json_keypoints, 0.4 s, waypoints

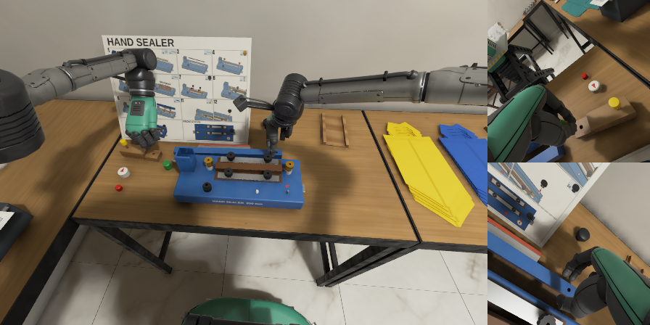R 563 -40 43, -24 0 -97, 97 2 -24, 31, tips 15 24 125, 24 70 125, 7 70 125, -10 40 66, -21 39 59. L 538 319 59, 1 0 -100, 100 1 1, 0, tips 15 -41 124, 17 -52 126, 6 -43 68, -9 -41 60, -21 -40 55. Base. Head 4 43. Camera 151 6 495, 61 6 -79, 8 -100 -1
{"right": {"points": [591.7, -39.6, 159.4, 538.3, -40.6, 49.0, 587.4, -39.5, 36.8], "thumb": [15.1, 24.0, 124.6], "index": [23.5, 69.6, 125.0], "middle": [6.5, 69.7, 124.7], "ring": [-9.8, 40.1, 65.7], "little": [-21.4, 39.3, 59.5]}, "left": {"points": [537.0, 318.8, 179.4, 547.7, 319.2, 59.5, 527.7, 319.0, 59.4], "thumb": [14.6, -40.8, 123.6], "index": [17.1, -52.2, 125.8], "middle": [6.3, -43.4, 68.3], "ring": [-9.5, -41.5, 60.4], "little": [-20.9, -40.1, 54.7]}, "base": [0.0, 0.0, 0.000], "head": [0.077, 0.746]}

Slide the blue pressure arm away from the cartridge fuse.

{"right": {"points": [591.5, -39.7, 142.9, 542.4, -40.5, 31.4, 582.9, -39.7, 21.4], "thumb": [15.1, 30.0, 124.6], "index": [23.5, 66.6, 126.0], "middle": [6.5, 65.7, 125.7], "ring": [-9.7, 40.0, 65.2], "little": [-21.1, 38.9, 59.2]}, "left": {"points": [537.0, 318.8, 179.4, 548.0, 319.2, 59.4, 527.5, 319.0, 59.3], "thumb": [14.7, -44.7, 122.3], "index": [17.2, -48.5, 124.7], "middle": [6.2, -43.4, 68.6], "ring": [-9.6, -41.7, 60.3], "little": [-20.6, -40.0, 54.6]}}
